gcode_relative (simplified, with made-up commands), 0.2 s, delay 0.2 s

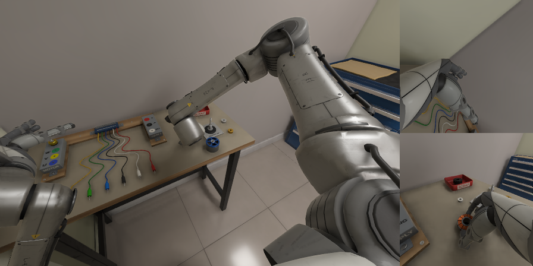R 631 -227 12, 45 22 -87, 44 -90 0, 24, tips 15 23 123, 20 79 123, 7 48 75, -11 44 66. L 616 172 238, 81 -58 -9, -57 -81 15, 104, tips 9 10 133, 25 -112 135, 7 -113 135, -11 -113 131. Base. Head -27 41. Camera 130 -38 509, 67 -34 -66, -45 -89 0

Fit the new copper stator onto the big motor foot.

T1 G91 G1 X0.3 Y0.1 Z4.2 A0.0 B0.0 C0.0 S9.4
T1 M100 (thumb) 1.1 2.2 -0.3
T1 M100 (index) 0.8 -2.1 -1.2
T1 M100 (middle) 0.0 0.0 -1.9
T1 M100 (ring) 0.0 0.6 -1.9
